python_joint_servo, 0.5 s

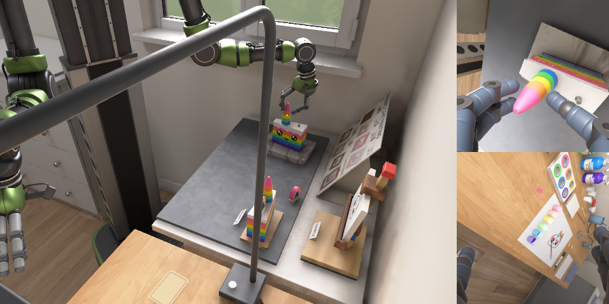R joints 17 6 101 -8 -106 -12, 565 -386 296, 62 -19 -76, 77 -1 64, 126, tips 0 -75 146, 12 74 147, -12 74 147. L joints 58 8 86 4 -78 165, 294 572 202, -30 -28 -91, 67 62 -41, 30, tips 0 24 145, 12 -23 146, -12 -23 147. Torso joints 823. Base. Camera 1114 -273 835, -67 45 -59, 56 83 0
right.servo_j([0.303, 0.110, 1.761, -0.139, -1.843, -0.213])
right.gripper.move(0.126)
right.move_thumb(0.000, -0.075, 0.146)
right.move_index(0.012, 0.074, 0.147)
right.move_middle(-0.012, 0.074, 0.147)
left.servo_j([1.011, 0.143, 1.499, 0.075, -1.369, 2.876])
left.gripper.move(0.030)
left.move_thumb(0.000, 0.024, 0.145)
left.move_index(0.012, -0.023, 0.146)
left.move_middle(-0.012, -0.023, 0.147)
torso.move(0.823)
base.move(0.000, 0.000, 0.000)

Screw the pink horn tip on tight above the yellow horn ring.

left.servo_j([1.010, 0.143, 1.499, 0.075, -1.370, 2.878])
left.gripper.move(0.020)
left.move_thumb(0.000, 0.018, 0.145)
left.move_index(0.012, -0.018, 0.146)
left.move_middle(-0.012, -0.017, 0.147)
